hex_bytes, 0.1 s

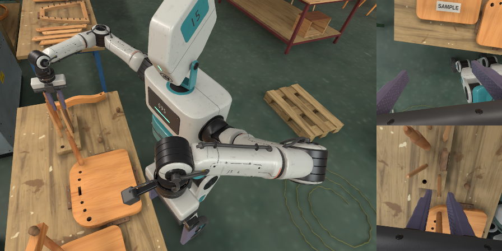R -545 824 812, -1 100 0, 93 1 38, 30. L 6 592 224, 0 100 0, -62 0 78, 128. Base. Camera 1111, 7 74 67, 100 -9 0

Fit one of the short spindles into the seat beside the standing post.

7F97FB8EB7E98177FEC39800800800800800800000800800800
